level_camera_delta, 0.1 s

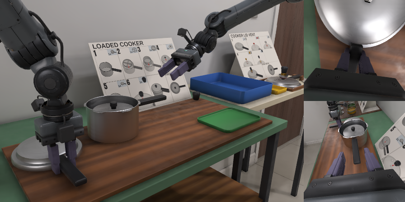R 57 199 919, -69 47 -55, -62 -1 78, 52. L -207 344 562, 0 100 0, 78 0 63, 28. Base. Camera 1172, 0 31 95, 100 -1 0

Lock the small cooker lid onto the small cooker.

R499508499500500500500 L500495500500498500472 B500500500
